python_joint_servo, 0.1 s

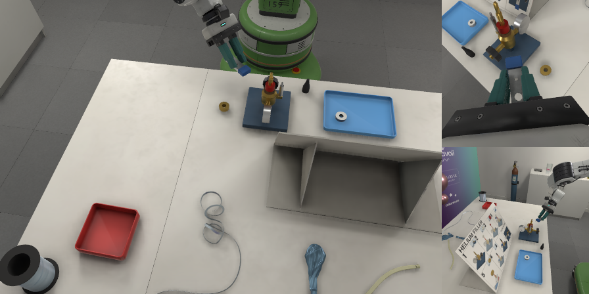R joints -17 78 128 102 -44 -98 27, 729 -50 118, 45 56 -69, 78 -63 -1, 25. Torso joints 543. Base. Camera 1488 97 829, -54 -15 -83, -22 97 -3
arm.servo_j([-0.293, 1.363, 2.228, 1.784, -0.775, -1.708, 0.477])
arm.gripper.move(0.025)
torso.move(0.543)
base.move(0.000, 0.000, 0.000)

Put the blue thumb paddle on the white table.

arm.servo_j([-0.254, 1.302, 2.308, 1.756, -0.636, -1.630, 0.507])
arm.gripper.move(0.001)
torso.move(0.542)
